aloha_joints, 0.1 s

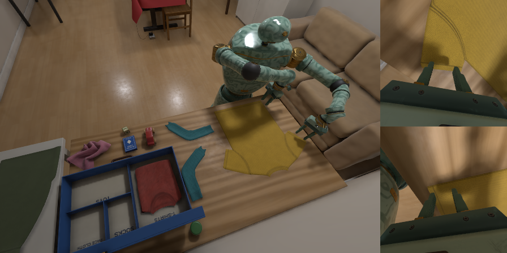R joints 129 -18 -102 102 -105 101 -26, 340 93 806, 9 -23 -97, 94 34 0, 40. L joints 92 56 -68 97 121 -98 30, 596 264 804, 11 -31 -94, -64 -75 18, 47. Torso joints 137. Base. Camera 1145 -422 1677, -54 1 -84, -4 100 4
[1.609, 0.976, -1.189, 1.696, 2.120, -1.718, 0.524, 0.43, 2.250, -0.319, -1.774, 1.781, -1.832, 1.765, -0.454, 0.36, 0.137, 0.000, 0.000, 0.000]

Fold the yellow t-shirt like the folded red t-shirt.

[1.581, 0.974, -1.189, 1.697, 2.087, -1.687, 0.510, 0.43, 2.226, -0.327, -1.796, 1.786, -1.846, 1.744, -0.432, 0.36, 0.137, 0.000, 0.000, 0.000]
